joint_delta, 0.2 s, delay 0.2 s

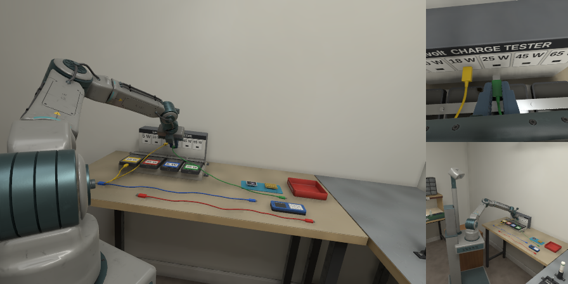R joints -56 66 -68 86 99 45 -61, 750 232 109, 61 22 -76, 34 -94 -1, 15. Torso joints 480. Base. Camera -110 -335 401, 89 38 -25, 41 -91 9

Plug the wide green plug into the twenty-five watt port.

R502505501491495494517486 B500500500
